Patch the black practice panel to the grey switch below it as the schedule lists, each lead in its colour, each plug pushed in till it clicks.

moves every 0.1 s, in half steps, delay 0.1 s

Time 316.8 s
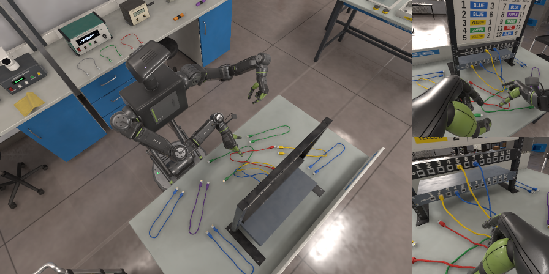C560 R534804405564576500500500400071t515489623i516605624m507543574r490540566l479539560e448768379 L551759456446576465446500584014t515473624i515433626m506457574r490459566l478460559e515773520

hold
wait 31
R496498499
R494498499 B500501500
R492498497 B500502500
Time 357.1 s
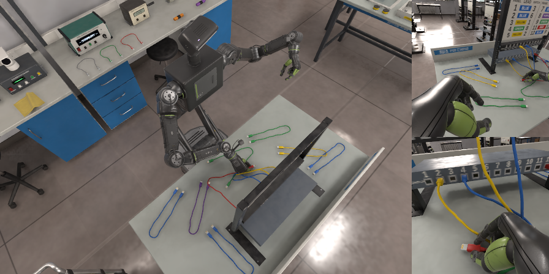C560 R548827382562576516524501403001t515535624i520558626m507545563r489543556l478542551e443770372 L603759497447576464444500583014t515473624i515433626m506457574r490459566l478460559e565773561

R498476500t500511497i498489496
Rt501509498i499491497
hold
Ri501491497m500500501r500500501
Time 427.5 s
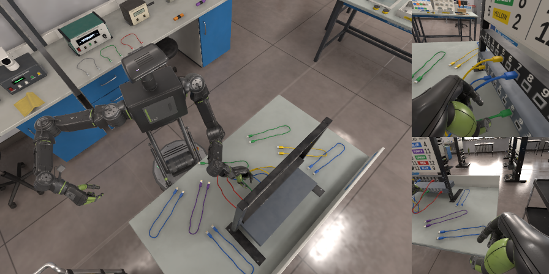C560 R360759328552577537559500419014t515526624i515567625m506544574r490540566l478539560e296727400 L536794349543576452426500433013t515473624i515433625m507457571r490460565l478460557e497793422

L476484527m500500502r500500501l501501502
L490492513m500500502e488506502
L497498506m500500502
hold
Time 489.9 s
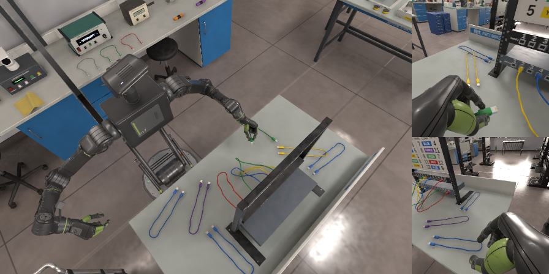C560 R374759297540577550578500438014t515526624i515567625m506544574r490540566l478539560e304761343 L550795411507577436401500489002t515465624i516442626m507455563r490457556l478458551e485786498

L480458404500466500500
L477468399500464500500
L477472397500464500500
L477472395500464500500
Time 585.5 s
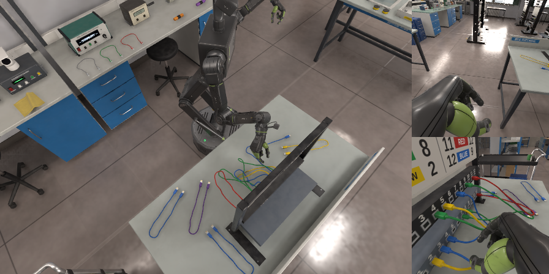C560 R565790379544576453427500432014t515526624i515568626m506543574r490540566l479539559e511798454 L609759628473577442409500542014t515474624i515433625m506456574r490460566l479461560e544772663

R504472511500492500500
R513458522500484500500
R520452531500478500500
R524476540500472500500e492500499
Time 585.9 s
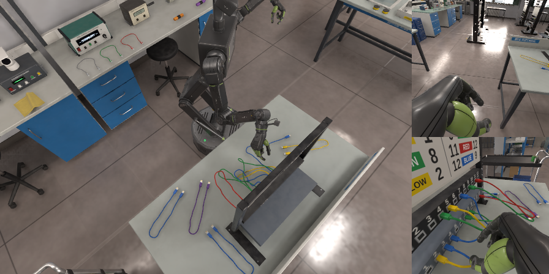C560 R567783382548576456432500426014t515526624i515568626m507544574r490540566l479539559e512797453 L609759627473577442409500542014t515474624i515433625m506456574r490460566l479461560e544772663

R529506547500468500500e476512511
R531524551500464498500e470518522
R532528553500462498500e468518525
R532532553500462500500e466516525
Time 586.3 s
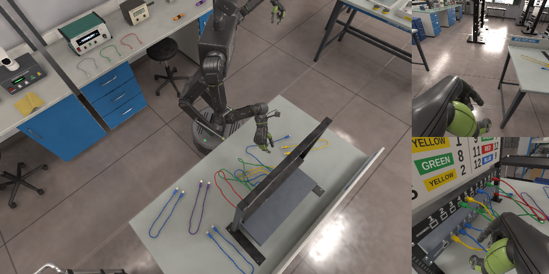C560 R574784393557576469452500412014t515526624i515568626m507544574r490540566l479539559e506800456 L609759628473577442409500542014t515474624i515433625m506456574r490460566l479461560e544772663

R532536553500464500500e466514523
R533552551502466500500
R531566549502466498500
R531570547500466498500
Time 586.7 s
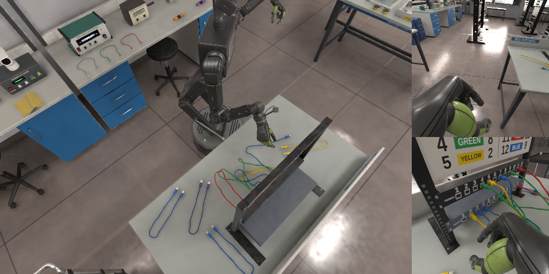C560 R582794406562577485477500403014t515526624i515568626m507544574r490540566l479539559e499803462 L609759628473577442409500542014t515474624i515433625m506456574r490460566l479461560e544772663

R531566547500466500500
R533554549500466500500e465502507
R533544551500466498500
R535540552500468500500
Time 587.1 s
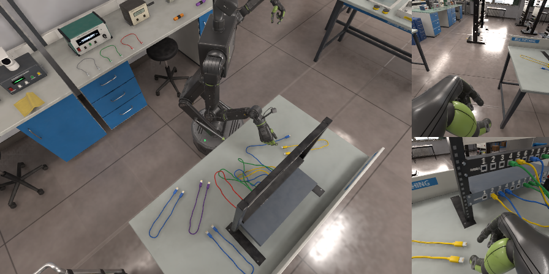C560 R590807417565576501503500400014t515526624i515568626m507544574r490540566l479539559e491804465 L609759628473577442409500542014t515474624i515433625m506456574r490460566l479461560e544772663

R535540552500470500500
R535540552500472500500
R531538547502476500500
R523528534502482498500
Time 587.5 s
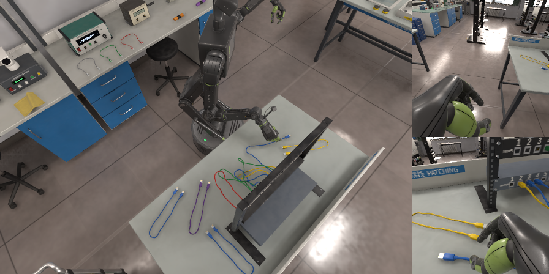C560 R598816429562577515524499403014t515526624i515568626m507544574r490540566l479539559e491804466 L609759628473577442409500542014t515474624i515433625m506456574r490460566l479461560e544772663

R513516520500488498500
R505508509500494500500
R500502502
hold
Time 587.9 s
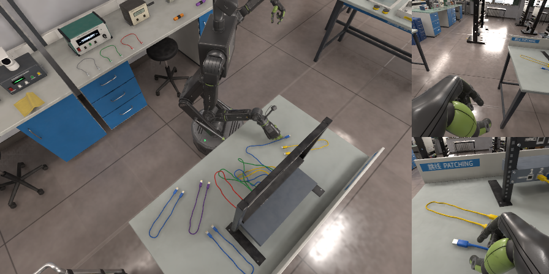C560 R600820434561576520531500405014t515526624i515568626m507544574r490540566l479539559e491804466 L609759628473577442409500542014t515474624i515433625m506456574r490460566l479461560e544772663

hold
R498498498
hold
R500498498
R502498498
R500498498
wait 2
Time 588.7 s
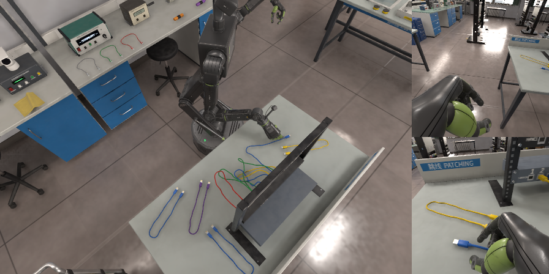C560 R601819434561576520531500405014t515526624i515568626m507544574r490540566l479539559e491804466 L609759628473577442409500542014t515474624i515433625m506456574r490460566l479461560e544772663

R512504498500496500500
R531510497500492500500e521494481
R548518493500490500500
R554524494500488500500
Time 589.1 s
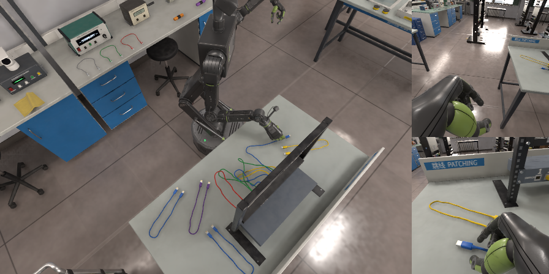C560 R607822433560576523536500407014t515526624i515568626m507544574r490540566l479539559e496803463 L609759628473577442409500542014t515474624i515433625m506456574r490460566l479461560e544772663

R539524496500492500500
R521524497500496500500
R506520499
R500514500
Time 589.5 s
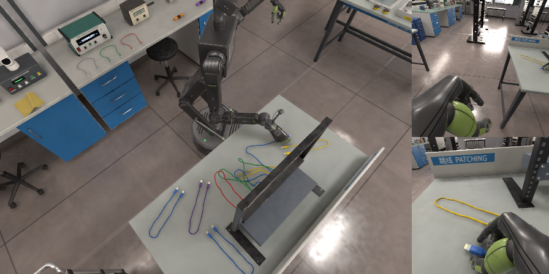C560 R613827433559577525540499408014t515526624i515567626m507544574r490540566l479539559e500803462 L609759628473577442409500542014t515474624i515433625m506456574r490460566l479461560e544772663

hold
Rt499500501
hold
Rt499499501
Rt498499500
R494500499
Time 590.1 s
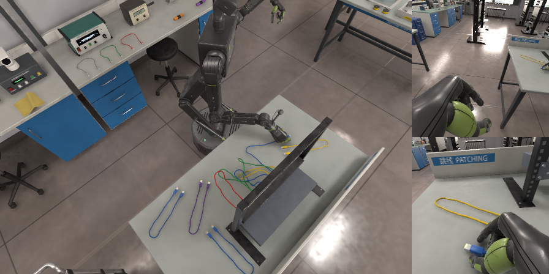C560 R613827433560576525540499408013t516527625i515568626m507544574r490540566l479539559e500803462 L609759628473577442409500542014t515474624i515433625m506456574r490460566l479461560e544772663

R492494501t498505500i500494500
R494494501t499505500
Rt500505500i500494500
Rt500505500i500494500
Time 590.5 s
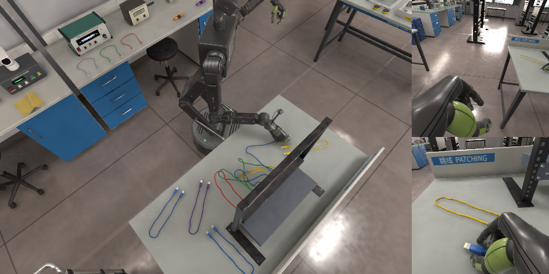C560 R612826433559577525540500408007t515531625i515563626m507544574r490540566l479539559e500803462 L609759628473577442409500542014t515474624i515433625m506456574r490460566l479461560e544772663

Rt500505500i501494500
hold
Rt501503499i501495499
Rt501507497i501491497m500500497r500501498l500501498
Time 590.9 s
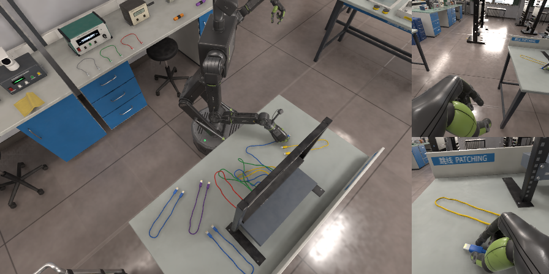C560 R612826433559577525540500408003t515533625i516559627m507544574r490540566l479539559e500803462 L609759628473577442409500542014t515474624i515433625m506456574r490460566l479461560e544772663

Rr500500497l501500497
R498502498t500510497i501490497m500500497l501500497
R498506498t501510498m500500497r500500497l501501498
R498510500m500500497r500500497l500500498
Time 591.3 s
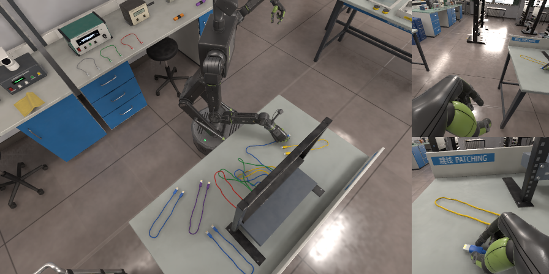C560 R612826433559577525540499408002t515533624i516558626m507544571r490540563l479539557e500803462 L609759628473577442409500542014t515474624i515433625m506456574r490460566l479461560e544772663

R498512500m500500497l500500498
R498512498i501492497m500500497r500500497l500500498
R498512498
Rt499509497m500500497r500501498l500501498
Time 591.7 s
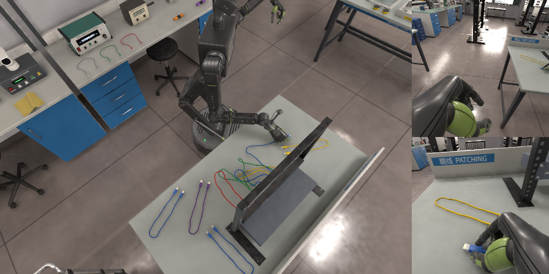C560 R612827433560576525540499408002t516533625i516557626m507544566r490540559l479540553e499803462 L609759628473577442409500542014t515474624i515433625m506456574r490460566l479461560e544772663

hold
Rt500512496i502490497r500501499l500501499
R498506500t500517495i503485495r500501499
R498500500t500520494i503483494m500501499l500501499
Ri502482493m500501498r499501498
hold
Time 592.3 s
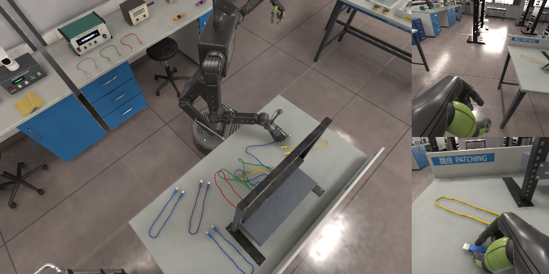C560 R612826433559576525540499408002t516534625i517558626m507545565r490542558l478541552e499803462 L609759628473577442409500542014t515474624i515433625m506456574r490460566l479461560e544772663

Rt501518494i503482493l500500499
hold
R498500498t501515495i503484495r500501499
R498486498i503485495
R498474498
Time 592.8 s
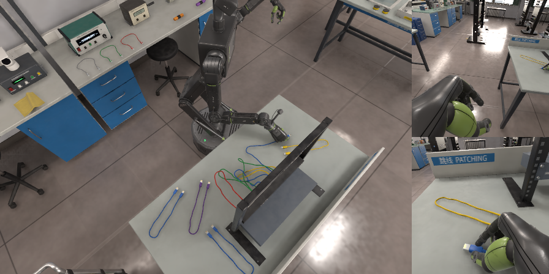C560 R612826433559577525540500408002t515534625i516558626m507545563r490542556l478542551e499803462 L609759628473577442409500542014t515474624i515433625m506456574r490460566l479461560e544772663

R500478498t502513496i502486495
R498490500t502511497i501488496
R498496500t502510497i500489496
Rt502509497i501490496
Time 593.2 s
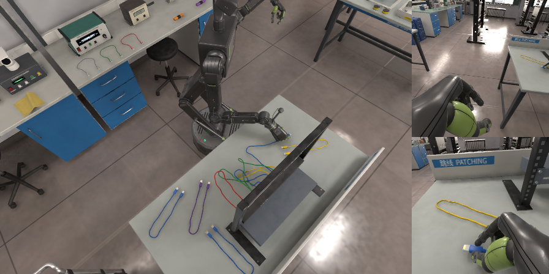C560 R612823433559577525540499408002t515534625i517558626m507545563r490543556l478542551e500803461 L609759628473577442409500542014t515474624i515433625m506456574r490460566l479461560e544772663

Ri501491497
Rm500500501r500500501l501500501
Rt502514496i502487496
R498492498t502519494i503481493
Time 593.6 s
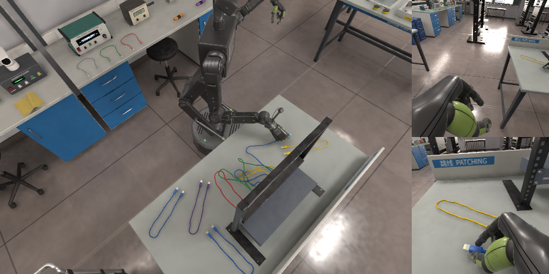C560 R612823433559577525540500408003t515534624i516558626m507545564r490543556l478542551e500803461 L609759628473577442409500542014t515474624i515433625m506456574r490460566l479461560e544772663

R494482499500502500500
R480466499500508500500t502518494m500500499r500500499l500500499
R464454501500516500500t502516495i503483494e482504509
R443446503500526500500t502514495i503485494
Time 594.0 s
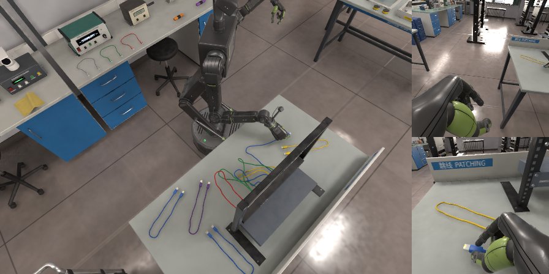C560 R609818433560577523536499407002t515535625i516558626m507545564r490543557l478542551e498803462 L609759628473577442409500542014t515474624i515433625m506456574r490460566l479461560e544772663

R426444505500532500500t502513496i502486495
R418446506500536500500t502512496i502487495
R418446506500538500500t502514496i502486495
R419446504500538500500t502515495i502485495e486510538
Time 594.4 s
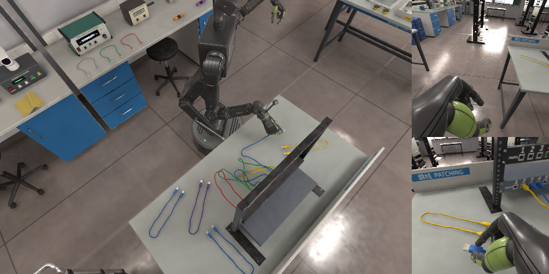C560 R594806434564577508513499401002t515534625i516558626m507545563r490543556l478542551e493806472 L609759628473577442409500542014t515474624i515433625m506456574r490460566l479461560e544772663

R419446504500538500500t502516494i503484494e490506527
R421448498502538500500e496502512
R430448491502538500500t502515495e512502504
R450450470500538502500t503517494i503483493
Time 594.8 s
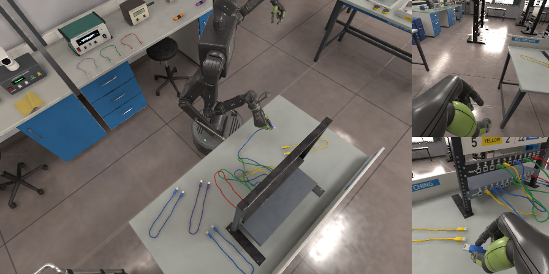C560 R577795434564576490485500401002t515534624i516558626m507545563r490543556l478542551e492807475 L609759628473577442409500542014t515474624i515433625m506456574r490460566l479461560e544772663

R472454445500538502500t503518494i503482493
R491458424500538502500t503519494i502481493
R504462410500538500500
R508462404500538500500i501481492e593478474
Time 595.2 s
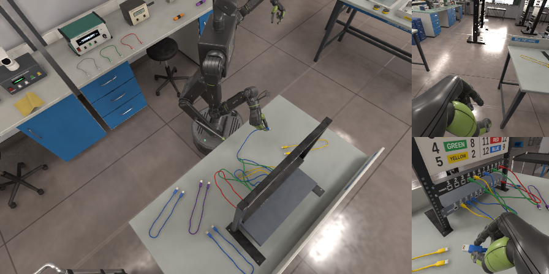C560 R571785421558576473458500409002t515535624i517558626m507545563r490543556l478542551e506805469 L609759628473577442409500542014t515474624i515433625m506456574r490460566l479461560e544772663

R508460404500538500500t503517494i503482493e598474480
R510460406500536500500t503515495i503484494e594466482
R510466408500534500500t503514496i502486495e586462481
R517478418498526502500t503513496e566464478
